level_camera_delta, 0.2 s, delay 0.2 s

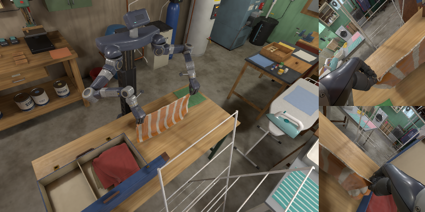R -49 971 747, 0 100 0, 72 0 -69, 0, tips 12 41 124, 22 49 125, 1 51 126, -13 47 122, -28 49 109. L 358 970 1066, 0 100 0, -51 0 86, 0, tips 15 -39 124, 22 -53 126, 5 -49 126, -13 -47 122, -27 -49 109. Base. Camera 1235, 6 73 68, 100 -9 0

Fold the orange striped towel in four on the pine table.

R482527521500500500500t509538478i495477489m504487493r500500500l500501500 L483527523500500500500t505462478i497523488m500514492r500499500l500499500 B500500500
